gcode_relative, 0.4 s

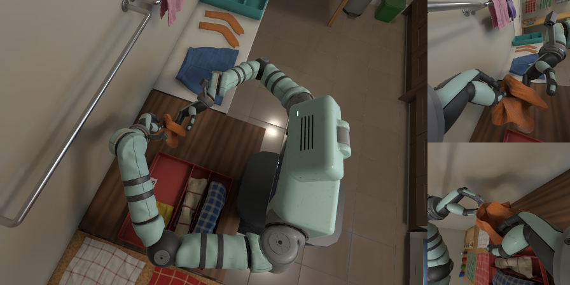R 463 -38 280, -12 99 5, 79 13 -60, 24, tips 13 21 104, 18 57 105, 4 57 105. L 534 -10 296, -36 -30 -88, -64 77 0, 0, tips 19 -43 101, 17 -52 105, 4 -28 98. Base. Camera 315 278 1024, 4 -38 -92, -95 -31 8

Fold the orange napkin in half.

T1 G91 G1 X0.0 Y0.0 Z0.0 A0.0 B0.0 C0.0 S12.4
T1 M100 (thumb) 0.1 2.1 0.0
T1 M100 (index) 0.0 -6.8 0.1
T1 M100 (middle) 0.0 -5.9 0.1
